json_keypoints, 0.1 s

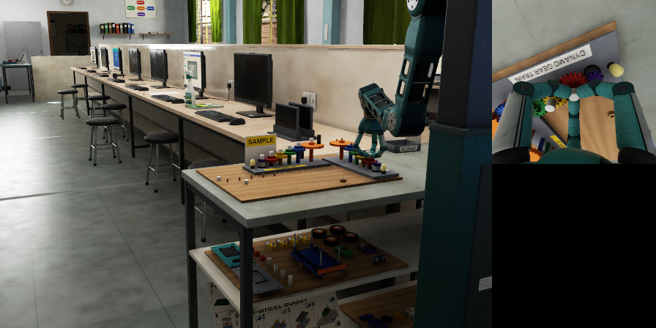R 466 -130 835, 0 2 -100, -65 76 2, 10, tips 0 -13 135, 11 7 135, -11 7 135. Base. Camera -959 968 1241, 89 -38 -24, -40 -92 0
{"arm": {"points": [466.3, -132.2, 954.8, 475.3, -141.3, 834.5, 456.1, -118.7, 835.1], "thumb": [0.0, -12.9, 134.9], "index": [11.4, 6.6, 135.3], "middle": [-11.5, 6.6, 135.3]}, "base": [0.0, 0.0, 0.000]}

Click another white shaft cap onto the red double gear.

{"arm": {"points": [466.2, -132.1, 949.7, 472.2, -137.6, 829.6, 459.2, -122.4, 829.9], "thumb": [0.0, -4.3, 129.1], "index": [-1.5, -0.5, 125.3], "middle": [1.2, -0.9, 125.5]}}
